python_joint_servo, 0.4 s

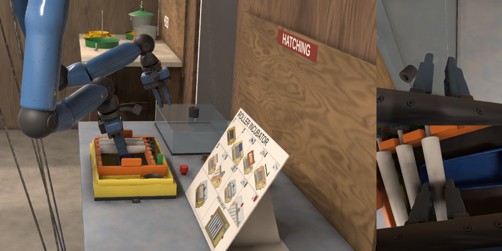R joints -41 -19 119 -8 -79 -121, 341 -29 72, 36 14 -92, -26 -93 -24, 22. L joints -8 11 106 0 -94 69, 565 150 164, 37 -5 -93, -81 47 -35, 22. Torso joints 749. Base. Camera -321 -1832 710, 43 86 -28, 90 -43 5
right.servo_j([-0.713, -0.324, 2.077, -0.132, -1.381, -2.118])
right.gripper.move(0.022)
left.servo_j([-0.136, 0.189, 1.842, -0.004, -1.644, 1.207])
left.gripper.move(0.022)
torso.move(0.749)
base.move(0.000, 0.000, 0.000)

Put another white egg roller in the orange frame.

right.servo_j([-0.712, -0.323, 2.076, -0.132, -1.381, -2.118])
right.gripper.move(0.037)
